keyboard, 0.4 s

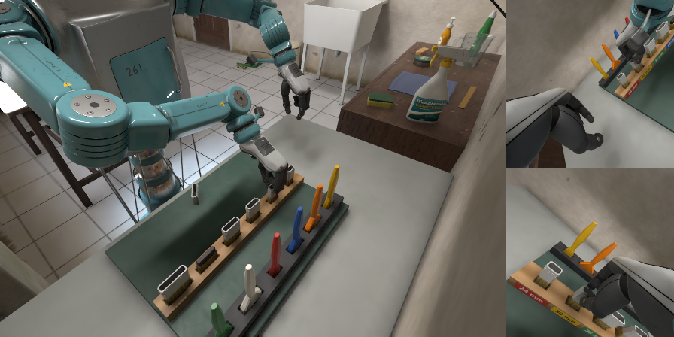R 38 474 459, 5 100 -7, 69 -8 -72, 0, tips 14 37 123, 16 59 126, 7 45 63. L 111 403 693, 0 100 0, -65 0 76, 14, tips 15 -26 124, 15 -68 125, 6 -43 74. Base. Camera 562, -2 67 75, 100 3 0

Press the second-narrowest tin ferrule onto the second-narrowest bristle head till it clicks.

R> r29 thumb -7 -35 21 index -9 38 27
